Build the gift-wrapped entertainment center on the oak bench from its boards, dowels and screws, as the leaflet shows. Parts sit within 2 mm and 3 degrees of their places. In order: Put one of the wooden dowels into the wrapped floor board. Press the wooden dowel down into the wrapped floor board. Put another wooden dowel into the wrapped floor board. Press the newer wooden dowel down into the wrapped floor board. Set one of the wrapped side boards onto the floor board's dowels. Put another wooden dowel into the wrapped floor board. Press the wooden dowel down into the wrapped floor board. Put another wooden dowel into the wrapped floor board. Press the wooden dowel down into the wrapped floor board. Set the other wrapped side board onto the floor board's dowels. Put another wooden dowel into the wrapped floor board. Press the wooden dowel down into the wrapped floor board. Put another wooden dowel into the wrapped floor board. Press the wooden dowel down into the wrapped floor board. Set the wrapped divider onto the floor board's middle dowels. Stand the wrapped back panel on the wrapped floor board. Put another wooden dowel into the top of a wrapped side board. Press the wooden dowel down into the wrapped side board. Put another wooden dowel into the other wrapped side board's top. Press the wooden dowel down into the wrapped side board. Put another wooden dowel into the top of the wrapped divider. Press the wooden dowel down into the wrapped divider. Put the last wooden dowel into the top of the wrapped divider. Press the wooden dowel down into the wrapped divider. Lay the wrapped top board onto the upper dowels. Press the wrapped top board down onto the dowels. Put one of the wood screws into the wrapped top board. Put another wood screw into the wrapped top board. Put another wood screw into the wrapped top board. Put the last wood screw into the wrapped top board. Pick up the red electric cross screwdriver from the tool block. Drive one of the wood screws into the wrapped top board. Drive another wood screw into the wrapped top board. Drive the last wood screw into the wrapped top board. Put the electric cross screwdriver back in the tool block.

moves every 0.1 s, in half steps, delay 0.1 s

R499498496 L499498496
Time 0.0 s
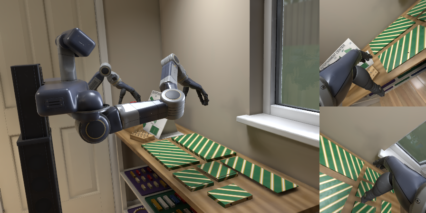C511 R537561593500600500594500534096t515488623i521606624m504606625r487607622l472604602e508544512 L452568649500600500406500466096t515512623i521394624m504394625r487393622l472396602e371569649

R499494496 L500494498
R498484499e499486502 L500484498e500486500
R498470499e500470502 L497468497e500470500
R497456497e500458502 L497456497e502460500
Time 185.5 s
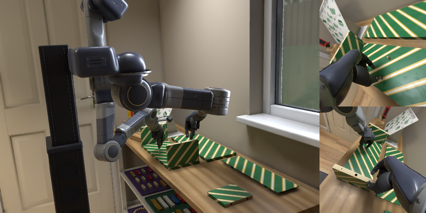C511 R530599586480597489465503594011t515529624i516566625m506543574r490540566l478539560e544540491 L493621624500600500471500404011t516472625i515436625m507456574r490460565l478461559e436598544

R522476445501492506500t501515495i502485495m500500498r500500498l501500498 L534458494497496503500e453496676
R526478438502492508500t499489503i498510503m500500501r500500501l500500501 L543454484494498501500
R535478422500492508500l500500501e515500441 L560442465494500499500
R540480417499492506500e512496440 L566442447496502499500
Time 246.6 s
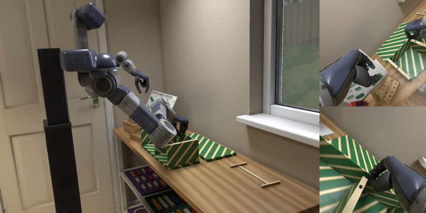C511 R523609627511599513584484552000t516535623i524548625m506545624r490543556l478542551e497577529 L471554679500600500401500486009t515470624i515436625m506456575r490460566l478461559e391551703

Rt500498500i500502500m500502500
Rt500497499i500504499m500503499
R498496499t499494500i501513501m500512500r500499502l500499501
R498486499i501516500m500513500r500497503l500500503
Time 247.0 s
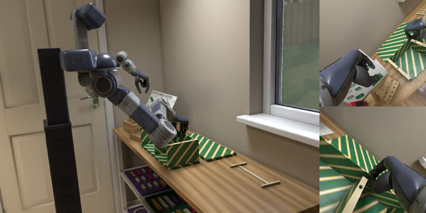C511 R523609627511599512584484552003t516531623i523550625m506549624r490543556l478542551e497577529 L471554679500600500401500486009t515470624i515436625m506456575r490460566l478461559e391551703

R500472498t499499501i500510500m500510501r500498506l500499504
R500456498t499503501i499502500r500499504
R498450499t499505501m500502501l501497504e520480508
R498466499r500500502l501498503
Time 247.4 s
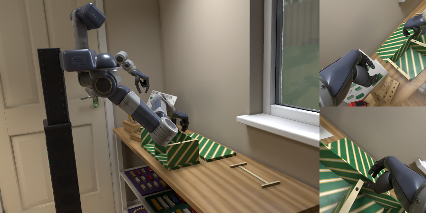C511 R523602627511599513584484552017t515529624i524562625m506560625r490540561l478541555e499575530 L471554679500600500401500486009t515470624i515436625m506456575r490460566l478461559e391551703

Rt500502500r500500502l501499503
Rr500500502
Rr500500502
R502496491r500500502l500500501
R514484466r500500502
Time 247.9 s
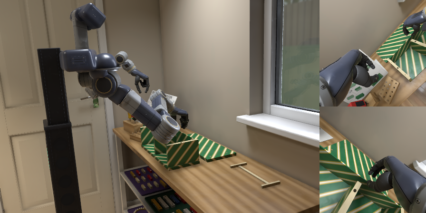C511 R522599627511599513584484552014t515532625i523561626m506561626r490540564l479539559e501573531 L471554679500600500401500486009t515470624i515436625m506456575r490460566l478461559e391551703

R524472439
R529466425e493490434
R528466430e493486438
R517480457e498490464
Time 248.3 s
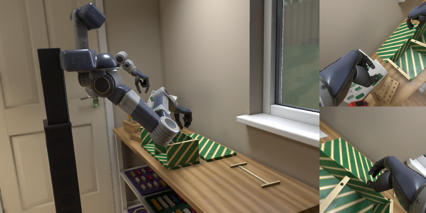C511 R527594617511599513584484552014t515532625i523561626m506561626r490540566l478539560e499573521 L471554679500600499401500486009t515470624i515436625m506456575r490460566l478461559e391551703

R505494485
hold
hold
hold
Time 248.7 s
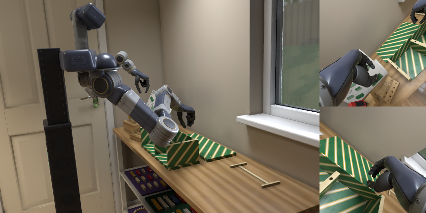C511 R530592611511599513584484552014t515532625i523561626m506561626r490540566l478539560e499571516 L471554679500600500401500486009t515470624i515436625m506456575r490460566l478461559e391551703

hold
B498496505
B491486519
B484473537
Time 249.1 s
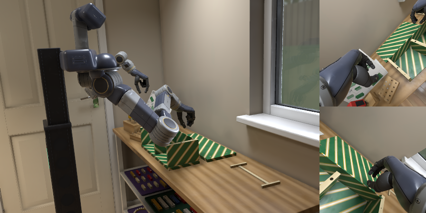C511 R529592612511599512584484553014t515532625i523561626m506561626r490540566l478539560e499571516 L470554679500600499401500485009t515470624i515436625m506456575r490460566l478461559e390551703

B479464548
B478463548
B482471539
B490484522
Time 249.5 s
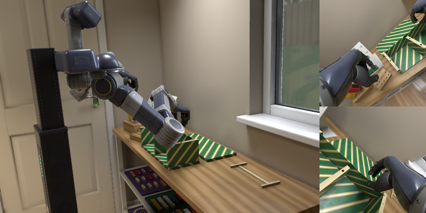C511 R521591609509599515576484563014t515532625i523561626m506561626r490540566l478539560e504572512 L453553668500600500404500471009t515470624i515436625m506456575r490460566l478461559e373551684

hold
hold
hold
R497496497
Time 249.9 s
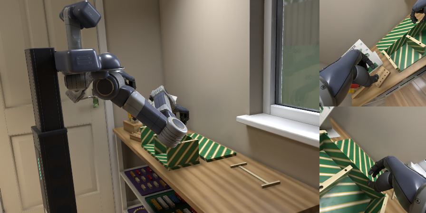C511 R521592612508599514574484565014t515532625i523561626m506561626r490540566l478539560e506571512 L452554669500600499405500469009t515470624i515436625m506456575r490460566l478461559e368551678

L495494487502500500500
hold
hold
hold
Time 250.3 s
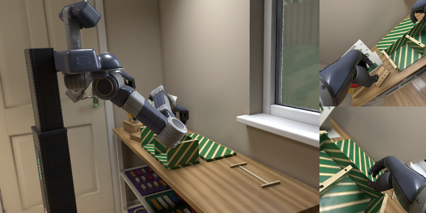C511 R520592610509599514574484565014t515532625i523561626m506561626r490540566l478539560e506571512 L451554667500600500405500469009t515470624i515436625m506456575r490460566l478461559e368551678

hold
R500496492 L498504500
R513482458499504502500 L503526512500502500500t500496499i500502499
R525468422497510503500 L509550529500504500500t502486496i502513496m500500497r500500498l501500499
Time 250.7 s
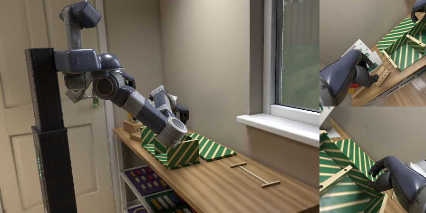C511 R521591609508599514574484565014t515532625i523561626m506561626r490540566l478539560e506571511 L451555668500600500405500469009t515470624i515436625m506456575r490460566l478461559e368552678

R531462406497510503500e489486435 L512562540500504500500t500496499i500503499m500500499r500500501l501500500
R531464404497510505500e488482431 L513564544500506498500t502486496i502513496m500500498r500500498l500500499
R529462405495510505500e485482436 L511562547500506498500t499507503i499493503m500500502r500500501l500500501
R527462407495510503500e482482441 L512562549500506500500t500496499i500504499m499500500r500500499l500500499
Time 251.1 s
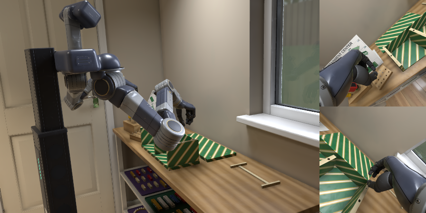C511 R528583589507599511580488559014t515532625i523561626m506561626r490540566l478539560e504569498 L454569678500600499404500473000t516459621i517447622m506456573r490460565l479461559e365561672

R529462407495510503500e478480442 L512560551500506500500t499509503i499492503m500500502r500500501l500500501
R529462407495510505500e476480444 L510560551502506500500r500500501
R527460405497508503500e473480447 L510558551501506498500m500500501
R527460405497508503500e473480449 L510558551501506498500t500503500
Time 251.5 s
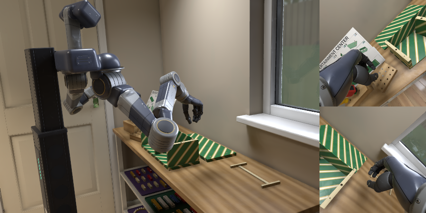C511 R534575569505600508584492553014t515532625i523561626m506561626r490540566l478539560e498565485 L457583689500600499402500478004t515467624i516439625m506457575r490460566l478461559e365567668

R527460407495508503500e475478455 L512560549502508500500
R527462407495510503500e474476459 L511560547502508500500
R527462407497510503500e474476461 L510562543502508500500
R527460407497508503500e477476464 L509564539502508500500
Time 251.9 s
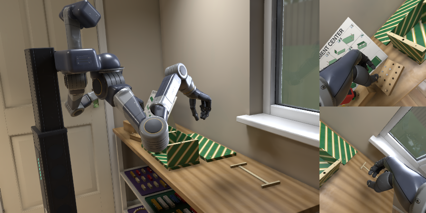C511 R540566548503600504588495548014t515532625i523561626m506561626r490540566l478539560e492561474 L460596700500600499401500484006t515469624i516438626m506456575r490460566l478461560e368570666

R527460407497508503500e478474468 L508564535502508500500
R529460407495508503500e481472472 L510566533502510500500
R530460409495508503500e486470475 L510568526502510500500
R527462415497508503500e489470478 L507566519502508500500
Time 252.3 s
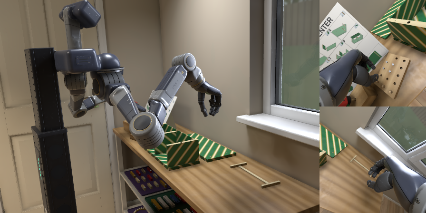C511 R546558528501600501590499543014t515532625i523561626m506561626r490540566l478539560e486555466 L462611708500600499400500491006t515469624i516438626m506456575r490460566l478461560e372572666

R516476447 L502546510
L500524502
R498498499 L500510500
L498502500
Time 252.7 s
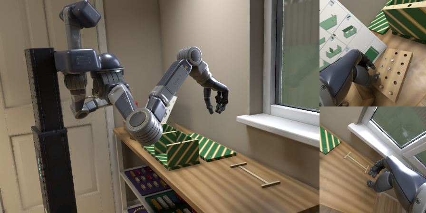C511 R550554518500600501592500540014t515532625i523561626m506561626r490540566l478539560e484551463 L463620710500600500400500494006t515469624i516438626m506456575r490460566l478461560e375574665

hold
hold
hold
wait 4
L498512499500502500500
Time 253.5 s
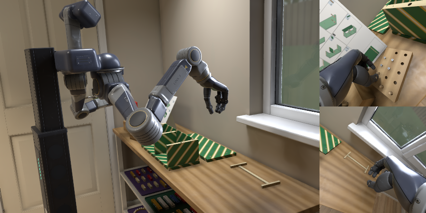C511 R549554518500600500592500540014t515532625i523561626m506561626r490540566l478539560e485551463 L463620710500600500400500493006t515469624i516438626m506456575r490460566l478461560e375574665

L496526499
L496524499
L498516499
hold
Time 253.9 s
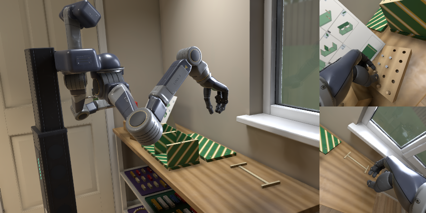C511 R549554519500600500592500540014t515532625i523561626m506561626r490540566l478539560e485551463 L463625710500600500400500494006t515469624i516438626m506456575r490460566l478461560e376576664

R496500499
L498500500i499499500
hold
hold
hold
